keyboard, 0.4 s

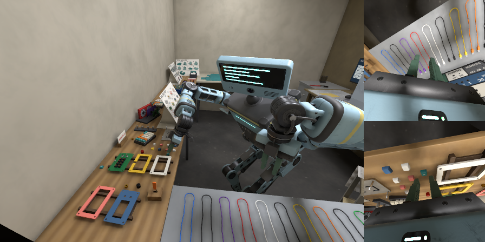R -79 600 795, -45 89 3, -5 1 -100, 25. L 288 394 414, 1 100 1, 67 0 -74, 26. Base. Camera 645, 0 46 89, 100 1 0

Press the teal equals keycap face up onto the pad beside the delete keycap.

R> a4 f9 e1 l6
